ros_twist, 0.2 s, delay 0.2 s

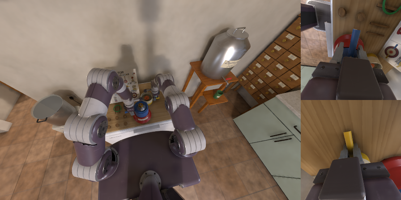R 552 -176 26, -1 0 -100, -100 1 1, 18. L 398 52 139, 0 0 -100, 100 1 0, 44. Base. Camera 12 -16 886, 52 -12 -85, -22 -98 0

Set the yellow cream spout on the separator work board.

right_twist: {linear: {x: -0.003, y: 0.000, z: -0.002}, angular: {x: 0.00, y: 0.00, z: 0.00}}
right_gripper: {position: 0.052}
left_twist: {linear: {x: 0.000, y: 0.000, z: 0.000}, angular: {x: 0.00, y: 0.00, z: 0.00}}
left_gripper: {position: 0.004}
cmd_vel: {linear: {x: 0.000, y: 0.000}, angular: {z: 0.00}}
